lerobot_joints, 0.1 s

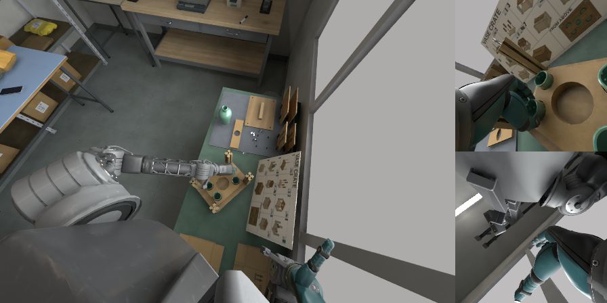R joints -37 16 -17 137 4 75 -5, 255 -161 636, 67 20 72, -68 -23 70, 96, tips 15 -12 123, 21 106 124, 4 106 125, -13 107 122. L joints -12 44 -42 106 -7 -30 17, 348 197 80, 23 18 -95, -72 70 -4, 36, tips 15 -24 124, 24 -75 125, 6 -75 125, -10 -43 56. Torso joints 605. Base. Head 45 69. Camera 200 39 943, 26 26 -93, 71 -71 0
{"right_j1.pos": -36.7, "right_j2.pos": 15.6, "right_j3.pos": -16.7, "right_j4.pos": 136.9, "right_j5.pos": 3.6, "right_j6.pos": 75.4, "right_j7.pos": -5.1, "right_grip.pos": 100, "right_thumb_x.pos": 14.9, "right_thumb_y.pos": -12.1, "right_thumb_z.pos": 123.0, "right_index_x.pos": 21.1, "right_index_y.pos": 105.7, "right_index_z.pos": 124.2, "right_middle_x.pos": 3.9, "right_middle_y.pos": 106.4, "right_middle_z.pos": 125.3, "right_ring_x.pos": -12.5, "right_ring_y.pos": 106.8, "right_ring_z.pos": 121.6, "left_j1.pos": -12.3, "left_j2.pos": 43.7, "left_j3.pos": -41.9, "left_j4.pos": 105.8, "left_j5.pos": -6.8, "left_j6.pos": -29.8, "left_j7.pos": 16.8, "left_grip.pos": 37, "left_thumb_x.pos": 15.3, "left_thumb_y.pos": -24.1, "left_thumb_z.pos": 123.9, "left_index_x.pos": 23.6, "left_index_y.pos": -75.4, "left_index_z.pos": 125.3, "left_middle_x.pos": 5.7, "left_middle_y.pos": -74.7, "left_middle_z.pos": 124.9, "left_ring_x.pos": -9.9, "left_ring_y.pos": -43.4, "left_ring_z.pos": 55.8, "t1.pos": 604.9, "forward.pos": 0.0, "left.pos": 0.0, "turn_left.pos": 0.0, "pan.pos": 44.9, "tilt.pos": 68.8}

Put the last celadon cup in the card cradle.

{"right_j1.pos": -36.7, "right_j2.pos": 15.6, "right_j3.pos": -16.7, "right_j4.pos": 136.9, "right_j5.pos": 3.6, "right_j6.pos": 75.4, "right_j7.pos": -5.1, "right_grip.pos": 100, "right_thumb_x.pos": 14.9, "right_thumb_y.pos": -12.0, "right_thumb_z.pos": 123.1, "right_index_x.pos": 21.1, "right_index_y.pos": 105.6, "right_index_z.pos": 124.2, "right_middle_x.pos": 3.9, "right_middle_y.pos": 106.3, "right_middle_z.pos": 125.3, "right_ring_x.pos": -12.6, "right_ring_y.pos": 106.7, "right_ring_z.pos": 121.6, "left_j1.pos": -12.3, "left_j2.pos": 43.6, "left_j3.pos": -41.9, "left_j4.pos": 105.6, "left_j5.pos": -6.8, "left_j6.pos": -29.7, "left_j7.pos": 16.8, "left_grip.pos": 22, "left_thumb_x.pos": 15.5, "left_thumb_y.pos": -29.7, "left_thumb_z.pos": 122.4, "left_index_x.pos": 23.0, "left_index_y.pos": -71.5, "left_index_z.pos": 125.0, "left_middle_x.pos": 5.6, "left_middle_y.pos": -71.3, "left_middle_z.pos": 124.0, "left_ring_x.pos": -9.9, "left_ring_y.pos": -43.5, "left_ring_z.pos": 55.8, "t1.pos": 604.9, "forward.pos": 0.1, "left.pos": 0.0, "turn_left.pos": 0.0, "pan.pos": 44.8, "tilt.pos": 68.7}
